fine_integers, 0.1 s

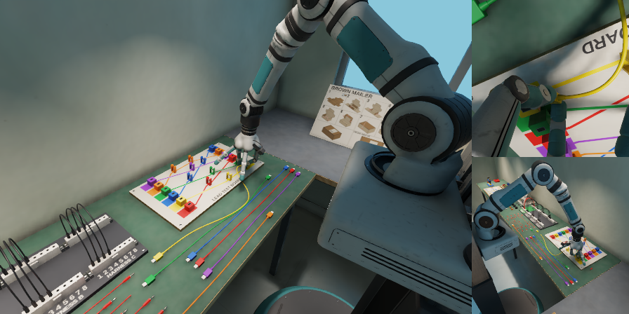R 532 -213 804, 1 3 -100, 99 11 1, 80, tips 0 -4 141, 112 -36 129, 70 96 129, -3 22 150, -112 -36 129. Base. Camera 162 532 1367, 41 -74 -54, -85 -52 7
53175,-21335,80426,-20868,-23306,-366,7989,0,-359,14130,11224,-3627,12926,6961,9566,12894,-339,2167,15010,-11224,-3627,12926,0,0,0

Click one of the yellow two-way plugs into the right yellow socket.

53159,-22045,81342,-20884,-23338,-204,6814,0,415,13619,11196,-3625,12950,6928,9500,12849,356,165,14021,-11196,-3624,12950,1,-1,-2
